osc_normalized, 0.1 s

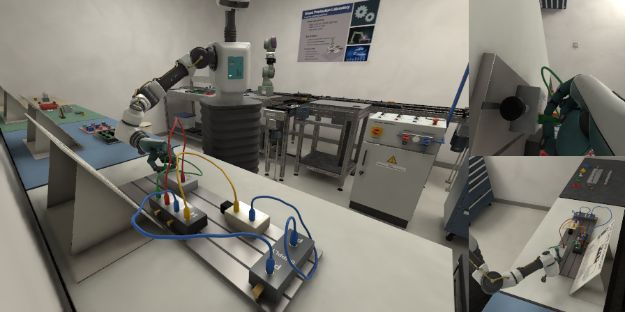R 500 -429 55, 82 4 -57, 7 99 16, 1, tips 13 35 107, 19 58 110, 7 45 63, -10 43 56, -22 42 50. Base. Camera 1204 -456 385, -86 34 -38, 36 93 0

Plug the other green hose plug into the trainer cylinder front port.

[0.001, 0.000, 0.004, 0.000, 0.000, 0.000, 1.00, 0.000, 0.000, 0.000, 0.000, 0.000, 0.000, 0.000, 0.000, 0.000, 0.000, 0.000, 0.000, 0.000, 0.000, 0.000, 0.000, 0.000, 0.000]
